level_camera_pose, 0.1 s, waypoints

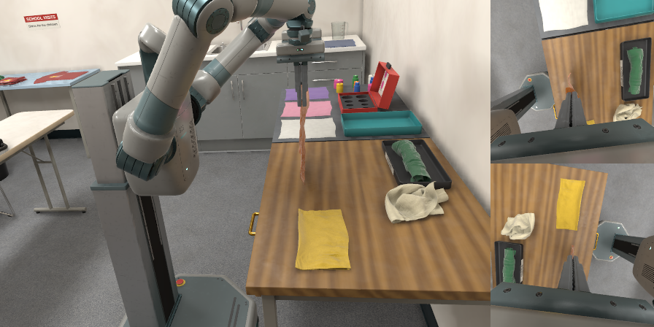R 134 346 1138, 0 100 0, -99 0 14, 2. L 169 345 1396, 0 100 0, 99 0 -14, 2. Base. Camera 1497, -4 42 91, 100 9 0
R533586535500600500401500514002 L542586599500600500599500486002 B500500500

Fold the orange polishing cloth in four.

R533586535500600501401500514000 L542586599500600500599500488003
